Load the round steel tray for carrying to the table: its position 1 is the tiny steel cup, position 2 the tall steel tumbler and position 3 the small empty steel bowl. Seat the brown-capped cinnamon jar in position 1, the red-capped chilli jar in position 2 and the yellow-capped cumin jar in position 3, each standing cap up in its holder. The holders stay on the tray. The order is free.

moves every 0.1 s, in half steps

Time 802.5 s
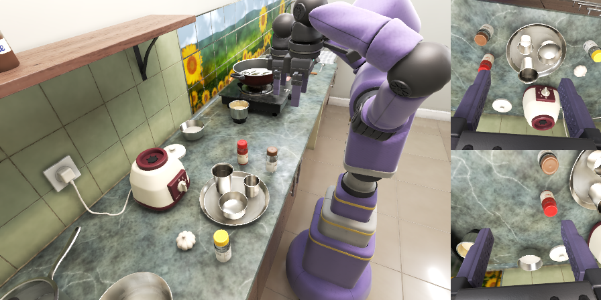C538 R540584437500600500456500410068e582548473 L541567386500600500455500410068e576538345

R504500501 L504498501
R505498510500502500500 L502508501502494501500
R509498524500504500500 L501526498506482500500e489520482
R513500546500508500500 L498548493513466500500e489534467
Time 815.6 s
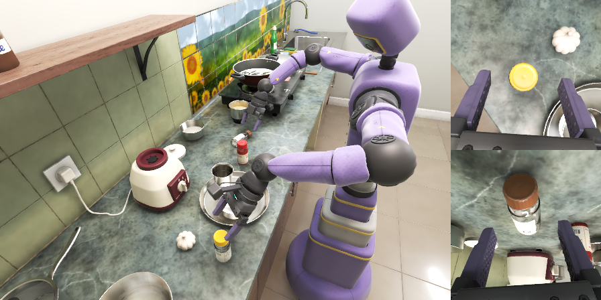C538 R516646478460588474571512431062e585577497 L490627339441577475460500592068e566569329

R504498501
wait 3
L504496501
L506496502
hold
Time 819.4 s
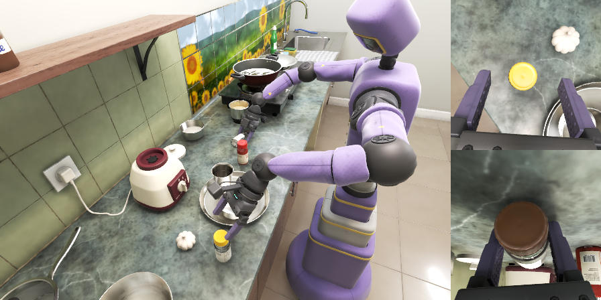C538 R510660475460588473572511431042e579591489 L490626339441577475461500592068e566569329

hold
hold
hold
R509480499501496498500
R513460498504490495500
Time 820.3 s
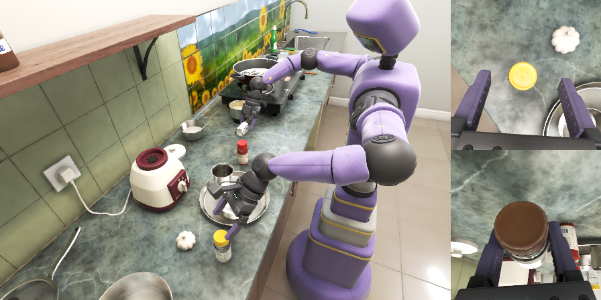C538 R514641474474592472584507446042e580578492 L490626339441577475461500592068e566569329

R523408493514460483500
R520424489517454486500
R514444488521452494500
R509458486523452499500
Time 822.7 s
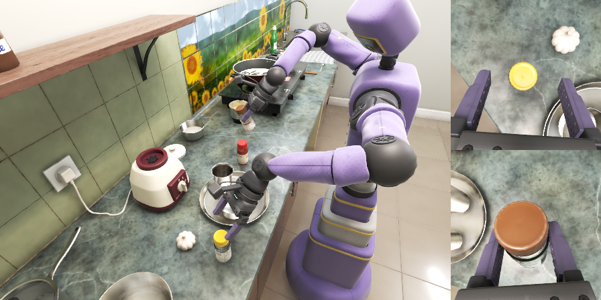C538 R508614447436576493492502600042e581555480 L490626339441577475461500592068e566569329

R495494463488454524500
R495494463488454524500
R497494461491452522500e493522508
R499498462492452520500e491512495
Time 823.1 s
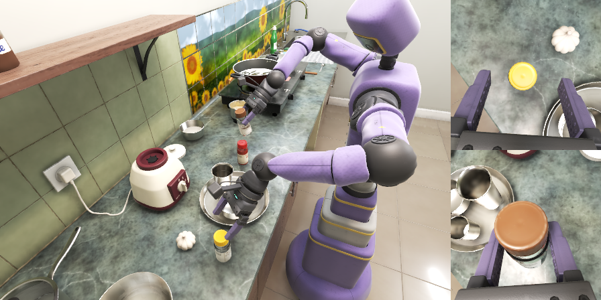C538 R507614439431565467461505592042e581560485 L490626339441577475461500592068e566569329

R500498466490462518500e490520499
R500496473491472516500e492560525
R503496478493474515500e494594538
R505496485496474513500
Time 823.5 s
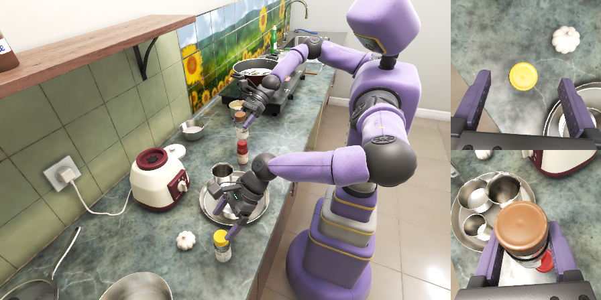C538 R505613432436552443435503576042e580570489 L490626339441577475461500592068e566569329

R505496485496476511500
R504496487497482510500
R503498490498490508500
R504498495499496504500
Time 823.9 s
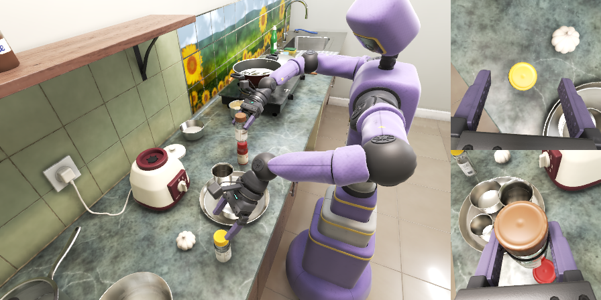C538 R505613429441547434425500566042e580582492 L490626339441577475461500592068e566569329

R504498499
hold
hold
R505498497500498500500
R509500484500496500500
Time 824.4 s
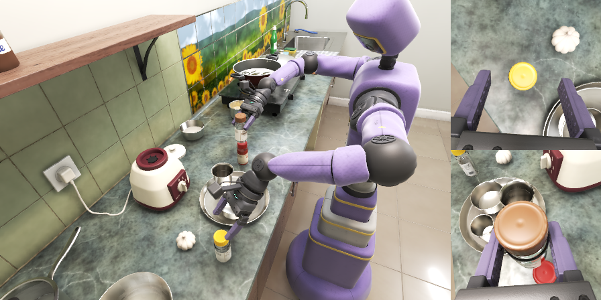C538 R505613429442546433425500566042e580583491 L490626339441577475461500592068e566569329

R513506466500494500500
R515512444500490500500
R517514424500486500500
R521518410500484500500
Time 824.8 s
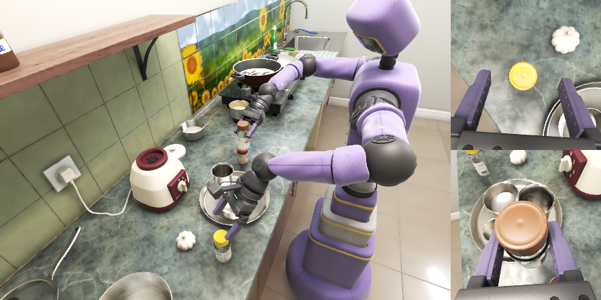C538 R507615417447547429420500560042e576584486 L490626339441577475460500592068e566569329

R523520407500482500500
R525522407500482500500
R524530417500484500500
R517542447
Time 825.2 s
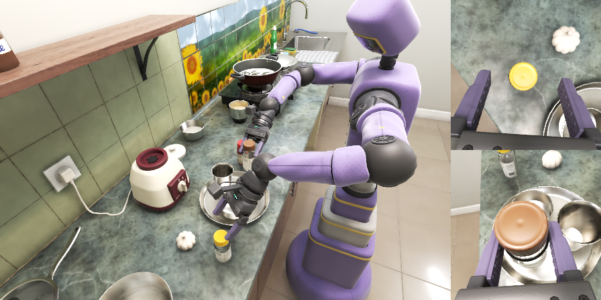C538 R511621396457547423413500549042e570589473 L490626339441577475460500592068e566569329

R510550480500496500500
R507548498
R506546502
R506544502
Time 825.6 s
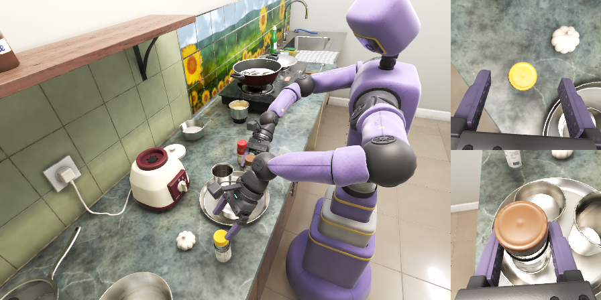C538 R512631394459547422412500547042e571598469 L490626339441577475461500592068e566569329

R504542501
R504536501
R506532502500500500516
R506518502
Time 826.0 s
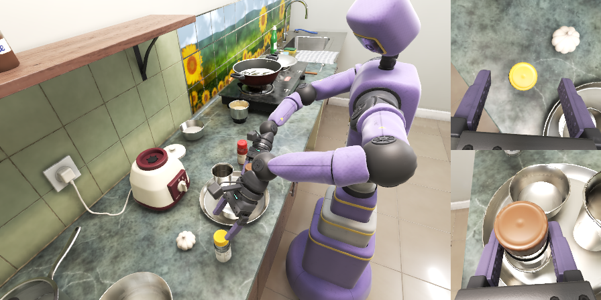C538 R511642394459547422412500547048e573605467 L490626339441577475461500592068e566569329

hold
hold
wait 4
R506496502
hold
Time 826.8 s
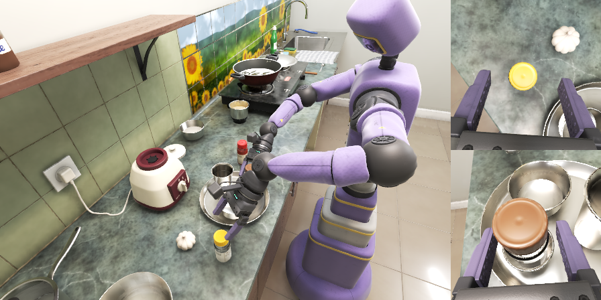C538 R512642394459547422412500547058e573606467 L490626339441577475461500592068e566569329

hold
R504496501
hold
R506494502 L504500501
R509482505 L500512500
R511464512 L499526497499502502494
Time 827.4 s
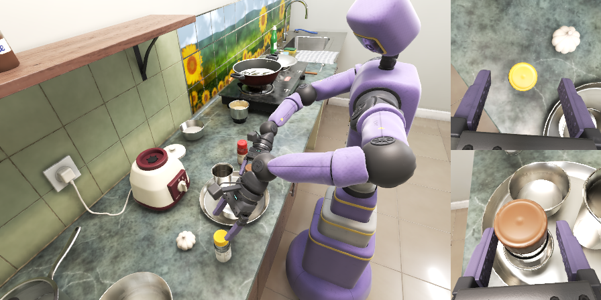C538 R512641394459547422412500547058e573604468 L489628339441577475461500592068e566570329

R514444521500502500500 L497538497
R517428533500504500510 L497542497
R521428553502512501500 L497536497498500499494
R527438569502518501500e508360540 L499526497
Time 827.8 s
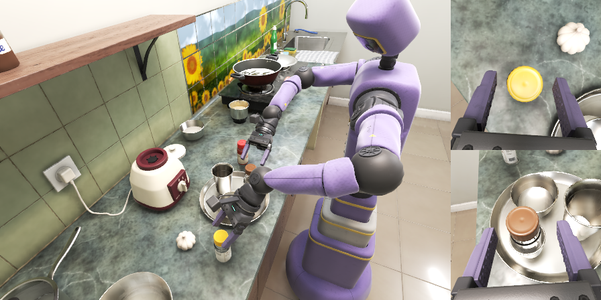C538 R514629400456547424413500550060e572588478 L488636338441577475461500592056e563576329

R529452576501520498500e519344508 L502514501499500502494
R527466582501524498500e527372494
R527474590503528499500e535410502 L504498501500500500494
R524476598503530499500e542438521
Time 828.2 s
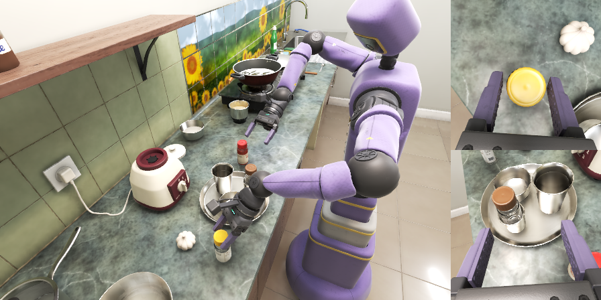C538 R519619420442549434425500566068e578558480 L487639338441576475461500592044e562577330

R523478601503532497500e546460539 L504496501500500500494
R525480602503532497500e550474547
R525480602503532499500e554480548 L504498501499500502494
R525480602503532499500e557486547
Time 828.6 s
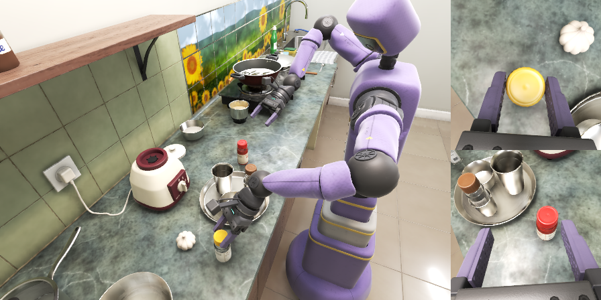C538 R524614443429550451443500582068e590551490 L487639338441576475461500592038e562577330

R524480604503532497500e563498553 L504496501500500500494
R524480604501532496500e570512557
R524482598501530496500e569520553
R524482591503528497500e566522543
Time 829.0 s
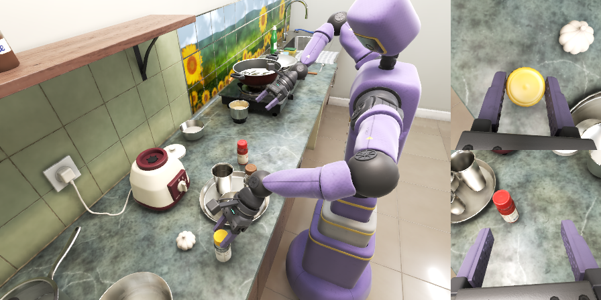C538 R529610465421553469464501593068e606552502 L487639338441577475461500592038e562577330

R519484575501522498500e551520531 L504498499
R515490553501516498500e534516519
R510494530501510498500e516510509
Re501504503
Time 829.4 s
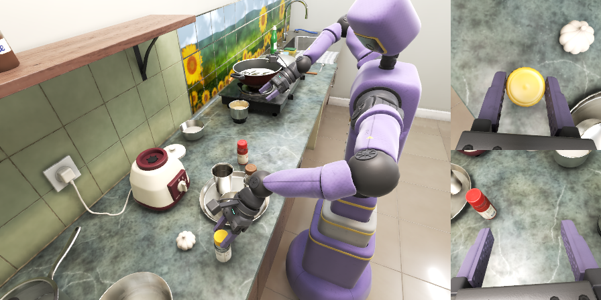C538 R532608476418554479476501597068e616555507 L488639338441576475461500592038e562577330

hold
hold
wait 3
R501500503
hold
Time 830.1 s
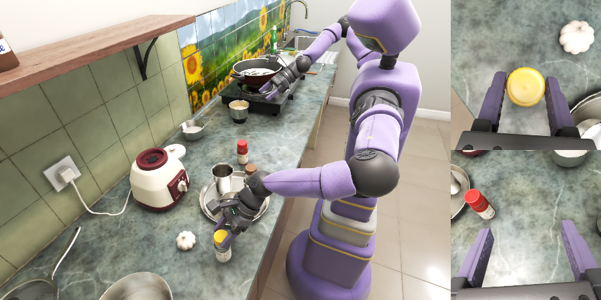C538 R532608477418554480476501597068e616555507 L488639338441576475461500592038e562577330

hold
hold
L504480501
L504460501
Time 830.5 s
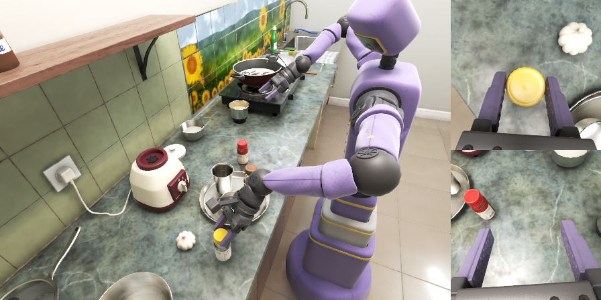C538 R531608477418554480476501597068e616555507 L488636338441577475461500592038e563576329

L506438502
L508420502
L509406511500506500500
L512406523500512500500
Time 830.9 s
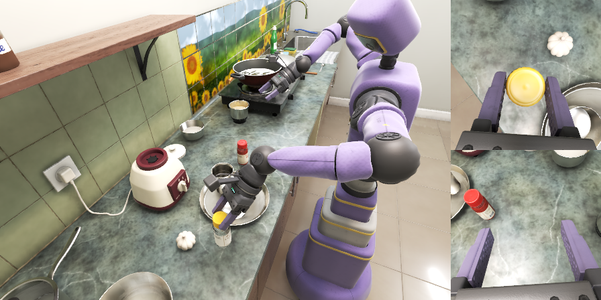C538 R531608477418554480476501597068e616555507 L489618340440577477464500593038e567568329

L517420541499522502500
L520440556499532502500
L522462563500536500500
L522476563502536501500
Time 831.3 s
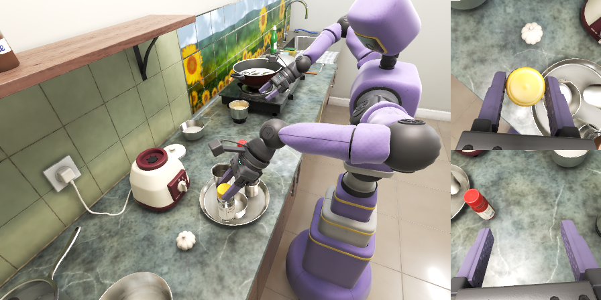C538 R532608477418554480476501597068e616555507 L493607352436576491486501599038e572562329

L522486563502536501500
L522494563500536500500
L523498562500534500500
L522498557502532501500
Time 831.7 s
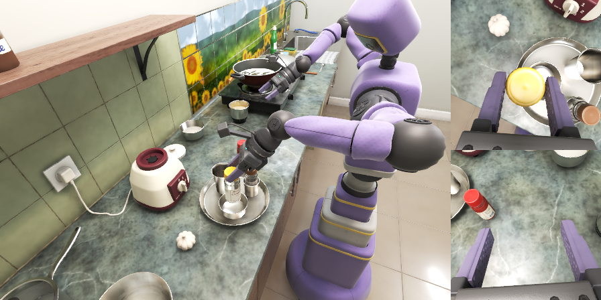C538 R531608477418554480476501597068e616555507 L497606365436576507512500599038e573562329

L517498545502526501500
L513498531500518500500
L509498519500512500500
L507500511
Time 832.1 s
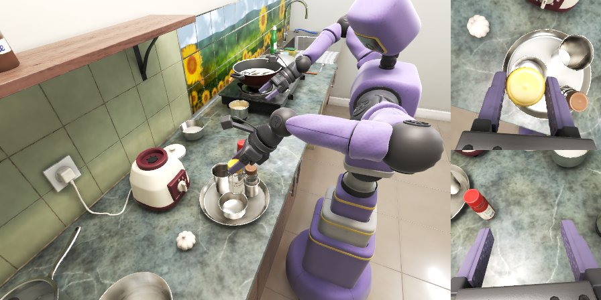C538 R531608477418554480476501597068e616555507 L499606371437576515524500597038e572562329

L505498504500502500500
L504498501
hold
hold
L500512506
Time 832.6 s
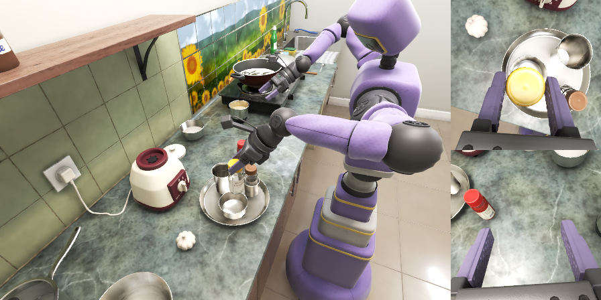C538 R531608477418554480476501597068e616555507 L499606371437576516525500597038e572563329

L495528515
L490548524
L489566528
L493580521
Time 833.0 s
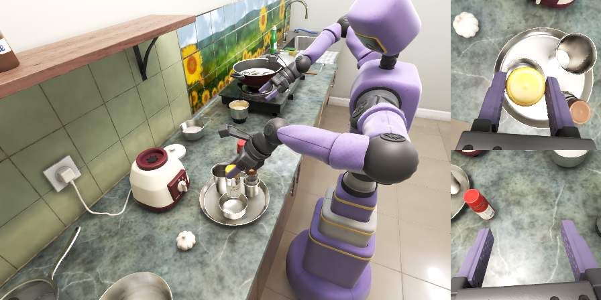C538 R531608477418554480476501597068e616555507 L496617376437576516525500597038e565570329

L498584512
L503572505
L506554502
L506540500
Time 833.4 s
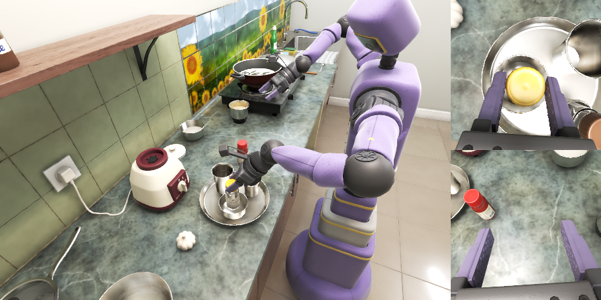C538 R532608477418554480476501597068e616555507 L495633378437576516525500597038e561579330

L504528499500500500520
L504514499
hold
hold
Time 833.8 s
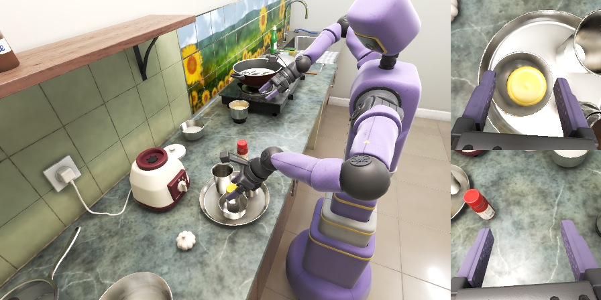C538 R532608477418554480476501597068e616555507 L495637378437576516525500597058e560581330

hold
hold
L506482500
L508464500
L511440497
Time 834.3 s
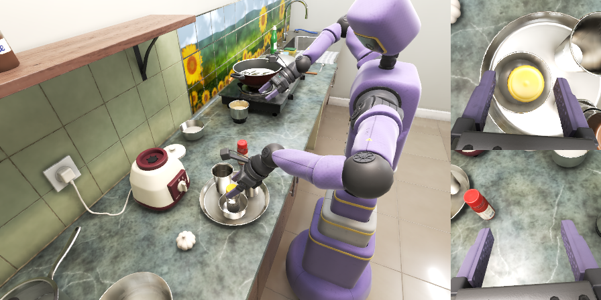C538 R531608477418554480476501597068e616555507 L496633378438576516525500597058e561578330

L520426496501502498510
L539440495497512495500
L555464505497520491500
L545488543497520491500
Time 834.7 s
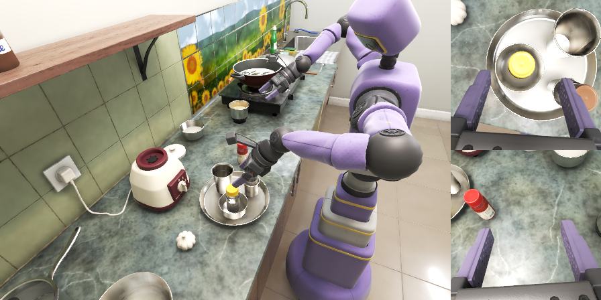C538 R532608477418554480476501597068e616555507 L503621377442579520532500595068e568565329

L525506581497518491500
L510510589498512493500
L504508581499508496500e434662543
L504506583499508496500e436640572
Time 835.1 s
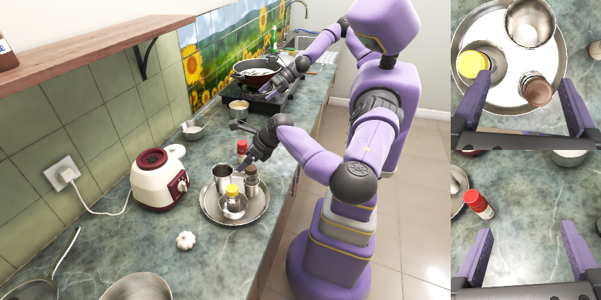C538 R531608477418554480476501597068e615555507 L506623395448582524541500591068e556590334

L506504596499510496500
L508506603497512497500
L508506603497512497500
L505506600497510495500
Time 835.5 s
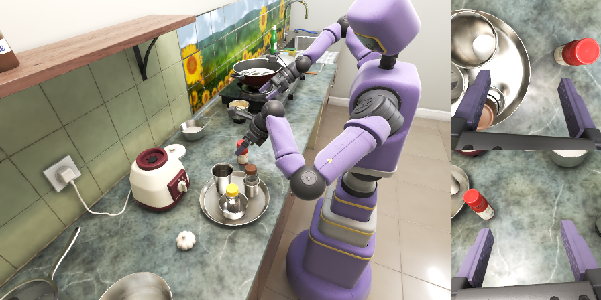C538 R532608477418554480477501597068e616555507 L507624417453585526549500587068e543607355

L506506596497510495500
L506504583499510497500
L506504563501508498500
L504504541501504498500
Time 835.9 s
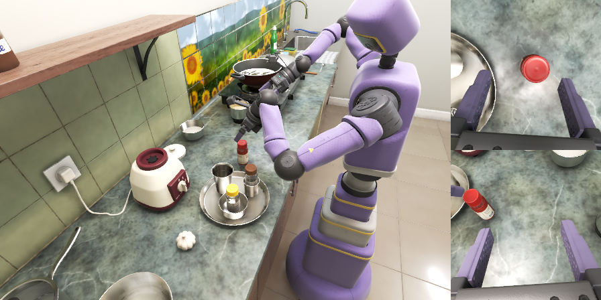C538 R532608478418554480477501597068e616555507 L507625435457586527555501584068e538609373

L503502524501502498500
L501500511
hold
hold
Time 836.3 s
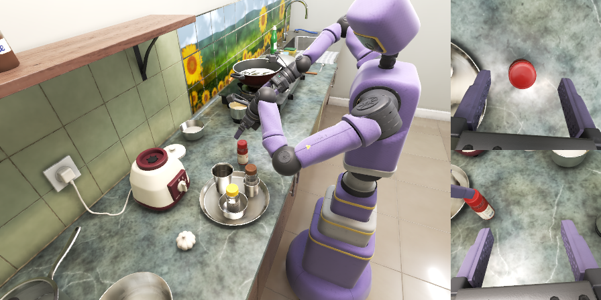C538 R532608478418554480476501597068e616555507 L507626439458587528555500583068e537609376

hold
hold
hold
L501500496
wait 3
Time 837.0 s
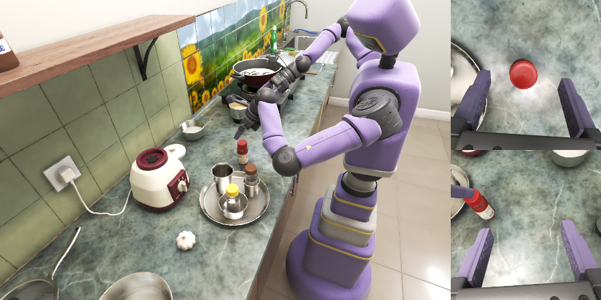C538 R532608478418554480476501597068e616555507 L507626438459587528555500583068e538609376

L501512498
L500528500500500500494
L500540500
L500544500
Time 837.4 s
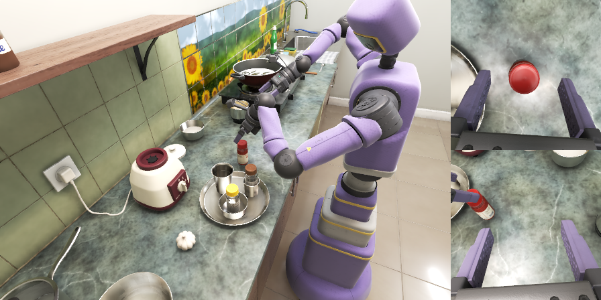C538 R532608478418554480476501597068e616555507 L507632439459587528555500583064e539612375

L500540500500500500494
L500530500
L500514500500500500494
L501502498
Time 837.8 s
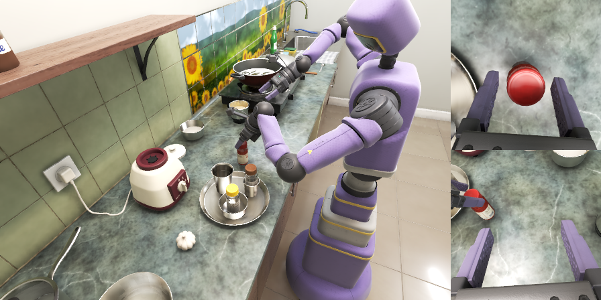C538 R532608478418554480476501597068e616555507 L506638439459587527555500583052e540614374

hold
L503498499502500501494
hold
L503498499499500502494
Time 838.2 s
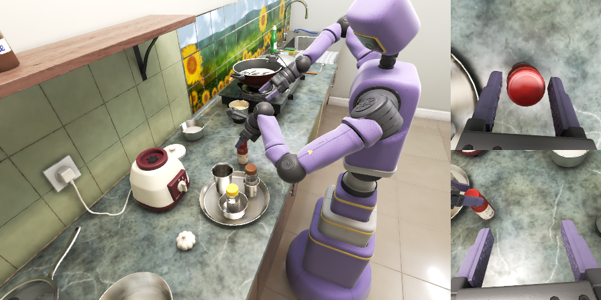C538 R532608478418554480476501597068e616555507 L506638439459587528555500583046e541614374

hold
L503498499500500500494
hold
hold
hold
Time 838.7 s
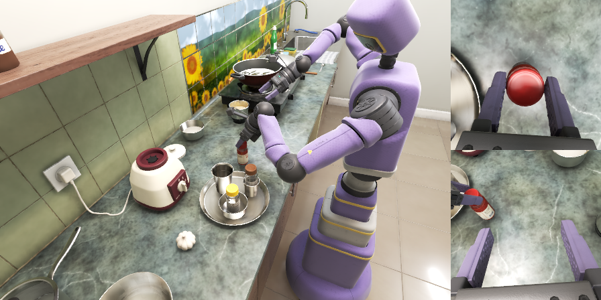C538 R532608478418554480476501597068e616555507 L506638439458587528555500583038e541614374

L503482497500500500494
L503462497
L505436497
L505416497
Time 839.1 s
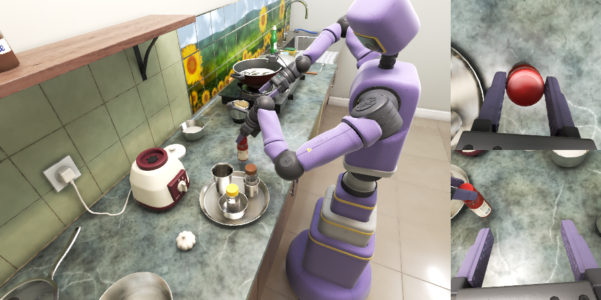C538 R532608478418554480476501597068e616555507 L506631439458587528555500583038e539611375

L500404487500498500500e472444508
L491402474500494500500e471426491
L478418449500486500500e482428471
L466438427500478500500e493442454
